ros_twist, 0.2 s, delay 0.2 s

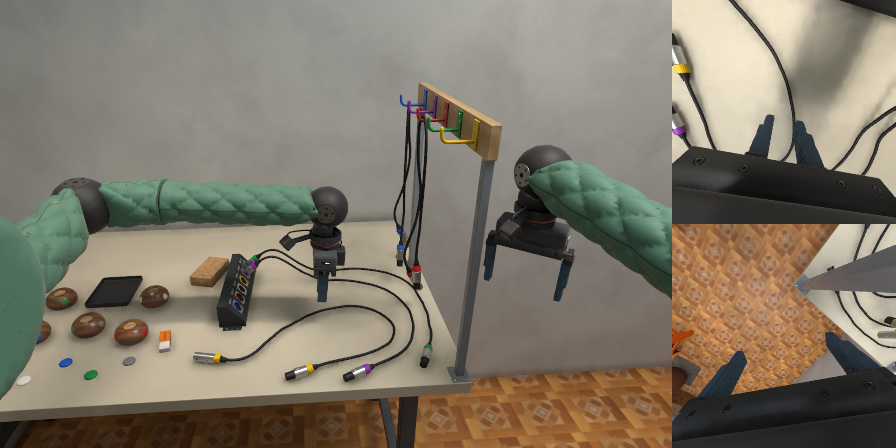R 850 -199 202, 0 0 -100, 0 100 0, 110. L 780 202 73, -6 5 -100, 78 62 -2, 28. Camera 103 -313 644, 74 52 -43, 57 -82 -1

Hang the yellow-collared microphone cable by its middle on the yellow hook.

right_twist: {linear: {x: 0.000, y: 0.000, z: 0.000}, angular: {x: 0.00, y: 0.00, z: 0.00}}
right_gripper: {position: 0.110}
left_twist: {linear: {x: 0.133, y: -0.065, z: 0.002}, angular: {x: -0.09, y: -0.07, z: -0.18}}
left_gripper: {position: 0.028}
